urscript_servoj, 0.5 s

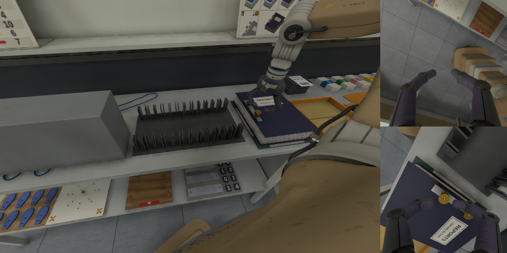R joints -8 118 -2 102 -70 24 102, 293 -556 104, 1 0 -100, 99 12 1, 31, tips 0 -24 130, 0 24 131. L joints 164 48 -144 111 -84 40 -136, 318 409 223, 0 0 -100, 0 -100 0, 30, tips 0 24 146, 0 -23 147. Torso joints 416. Base. Head -37 46. Camera 93 -49 480, 56 -41 -72, -60 -80 0
servoj([-0.1381, 2.0675, -0.0289, 1.7798, -1.2209, 0.4243, 1.7796]) # right
rq_move(192) # right
set_thumb([0.000, -0.024, 0.130]) # right
set_index([0.000, 0.024, 0.131]) # right
servoj([2.8691, 0.8401, -2.5168, 1.9428, -1.4632, 0.7035, -2.3818]) # left
rq_move(195) # left
set_thumb([0.000, 0.024, 0.146]) # left
set_index([0.000, -0.023, 0.147]) # left
set_torso([0.416])
set_base([0.000, 0.000, 0.0000])
set_head([-0.6383, 0.8011])

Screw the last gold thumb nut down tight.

servoj([0.1448, 2.2396, -0.0718, 2.1268, -1.2087, 0.5748, 2.0601]) # right
servoj([2.8667, 0.8408, -2.5169, 1.9433, -1.4612, 0.7016, -2.3805]) # left
rq_move(194) # left
set_head([-0.6359, 0.8001])
